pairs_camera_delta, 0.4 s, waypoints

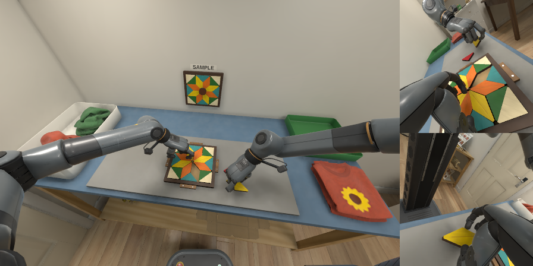R 146 209 597, 1 69 72, -89 33 -31, 19, tips 16 22 108, 26 71 109, 6 45 64, -13 42 57. L -89 113 686, -1 68 73, -100 4 -5, 29, tips 17 -15 108, 27 -77 109, 6 -44 75, -13 -40 66. Base. Camera 631, 0 -69 -73

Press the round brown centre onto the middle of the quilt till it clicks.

R: position x=-101 y=-36 z=+35 rotation rx=+0.3 ry=+19.7 rz=+20.6 grip=-15 thumb thumb_x=+1 thumb_y=+6 thumb_z=-2 index index_x=+0 index_y=-5 index_z=-2 middle middle_x=+0 middle_y=+0 middle_z=+0 ring ring_x=+0 ring_y=-1 ring_z=+0 | L: position x=-56 y=-70 z=+66 rotation rx=+0.0 ry=+0.4 rz=-0.3 grip=+1 thumb thumb_x=+0 thumb_y=+0 thumb_z=+0 index index_x=+0 index_y=+0 index_z=+0 middle middle_x=+0 middle_y=+0 middle_z=+0 ring ring_x=+0 ring_y=+0 ring_z=+0 | base forward=+0 left=+0 turn_left=+0.0
